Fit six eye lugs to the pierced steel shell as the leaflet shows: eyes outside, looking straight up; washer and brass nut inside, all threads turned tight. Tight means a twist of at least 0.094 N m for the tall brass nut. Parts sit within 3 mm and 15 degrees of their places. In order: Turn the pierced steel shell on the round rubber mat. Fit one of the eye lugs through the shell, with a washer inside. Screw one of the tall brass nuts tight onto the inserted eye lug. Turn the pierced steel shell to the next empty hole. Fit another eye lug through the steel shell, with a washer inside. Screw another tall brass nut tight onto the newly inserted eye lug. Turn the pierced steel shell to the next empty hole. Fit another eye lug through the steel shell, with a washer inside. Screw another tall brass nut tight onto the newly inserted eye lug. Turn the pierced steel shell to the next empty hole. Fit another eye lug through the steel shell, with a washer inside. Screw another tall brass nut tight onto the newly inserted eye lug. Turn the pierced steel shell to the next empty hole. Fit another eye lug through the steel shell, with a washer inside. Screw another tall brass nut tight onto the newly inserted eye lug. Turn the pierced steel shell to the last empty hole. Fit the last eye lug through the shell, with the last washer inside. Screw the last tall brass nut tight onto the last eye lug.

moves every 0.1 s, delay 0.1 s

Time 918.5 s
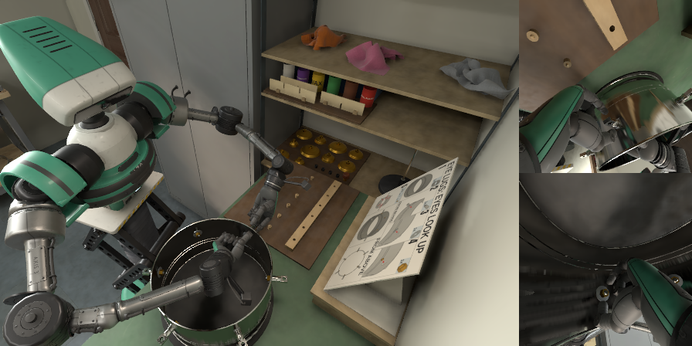C542 R490679378554500584454584529019t516523607i517571608m507544572r490540563l479539557e396645303 L498679385446500416499400501018t515476624i515430625m507457569r490459562l478460557e470653493

R499499498500500499500r500500502 Lr500500502
R497498496499500498500 L500500501r500500501
R495495492498500497500 L502500503l501500501
R493489489497500494500 L503499505
R492481485494500491500 L505498508l501501501
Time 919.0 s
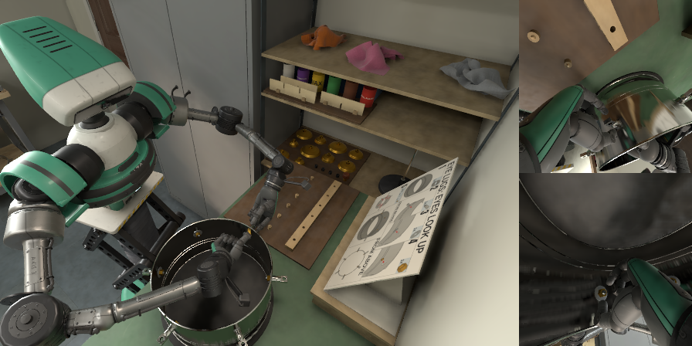C542 R489678376554500584456585528017t517524607i517570608m507544574r490540566l479539559e394644302 L498679386446500416499400501018t515476624i515430625m507457574r490460566l478460559e470653494

R490474482492500489500 L507496512
R490464481491500486500 L510489516
R490458482490500484500 L512481518
R491454485489500484500 L512472518
R492454488490499485500 L512466518
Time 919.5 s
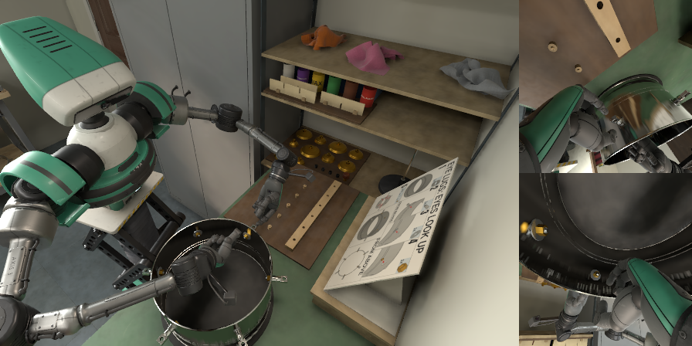C542 R484663367554500584476596516017t517524607i517570608m507544574r490540566l479539559e383637297 L502675392446500416499400501018t515476624i515430625m507457574r490460566l479461560e470651497

R494458491492499486500 L510465515
R496466494493500489500 L508468511
R497475496495500492500 L505475508
R498483497497500494500 L504483505
R499492499 L502491503
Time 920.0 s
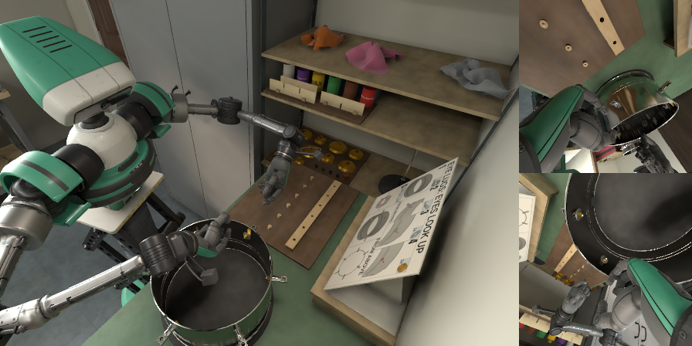C542 R481644363554500584498600501017t517524607i517570608m507544574r490540566l479539559e376631295 L507659400446500416499400501018t515476624i515430625m507457574r490460566l479461560e471645499

R500497499499500499500
hold
hold
hold
hold
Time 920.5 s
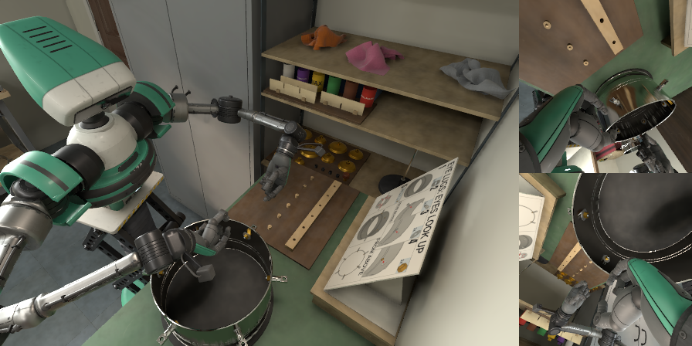C542 R481642362554500584500600499017t517524607i517570608m507544574r490540566l479539559e375631295 L507656400446500416499400501018t515476624i515430625m507457574r490460566l479461560e471644499

hold
hold
hold
hold
hold
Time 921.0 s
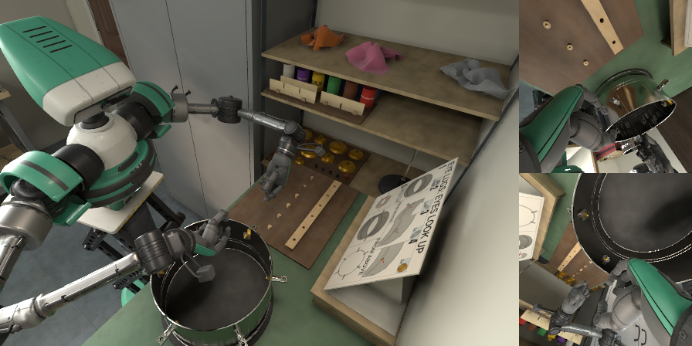C542 R481642362554500584500600500017t517524607i517570608m507544574r490540566l479539559e375631295 L507657400446500416499400501018t515476624i515430625m507457574r490460566l479461560e471644499

done
